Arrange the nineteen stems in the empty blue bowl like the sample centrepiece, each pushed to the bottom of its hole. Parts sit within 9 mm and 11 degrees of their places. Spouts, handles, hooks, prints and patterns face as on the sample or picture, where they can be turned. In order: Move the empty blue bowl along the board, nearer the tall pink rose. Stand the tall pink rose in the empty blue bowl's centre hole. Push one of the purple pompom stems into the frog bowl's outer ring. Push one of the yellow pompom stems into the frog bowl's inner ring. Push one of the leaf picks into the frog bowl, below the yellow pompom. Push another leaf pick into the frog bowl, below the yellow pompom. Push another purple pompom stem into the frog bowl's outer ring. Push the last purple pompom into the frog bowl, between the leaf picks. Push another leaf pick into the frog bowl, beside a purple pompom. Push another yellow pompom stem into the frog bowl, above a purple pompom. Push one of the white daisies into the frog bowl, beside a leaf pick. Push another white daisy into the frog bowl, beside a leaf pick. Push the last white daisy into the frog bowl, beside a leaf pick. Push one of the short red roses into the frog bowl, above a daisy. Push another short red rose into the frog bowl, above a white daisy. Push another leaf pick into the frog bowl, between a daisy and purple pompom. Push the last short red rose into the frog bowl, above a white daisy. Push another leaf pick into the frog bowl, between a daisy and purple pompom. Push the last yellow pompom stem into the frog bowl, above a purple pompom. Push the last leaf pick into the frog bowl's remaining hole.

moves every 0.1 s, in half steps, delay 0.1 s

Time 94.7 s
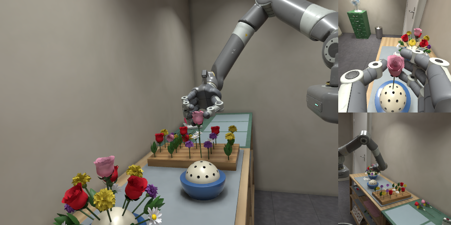C509 R520535444466532412407500536033t500473675i530520676m500529678r470520676e607437500

R501518503
R499516502
R500514500
R502514501
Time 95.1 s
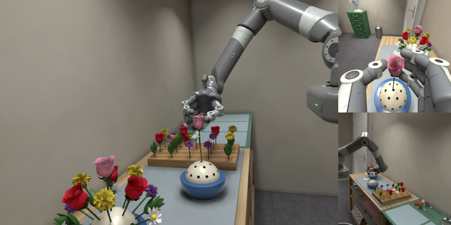C509 R520539444466532412407500536033t500473675i530520676m500529678r470520676e606440501

R500512500
R500514500
R500516500
R500520500t500508498i500499500m500487496r500498500
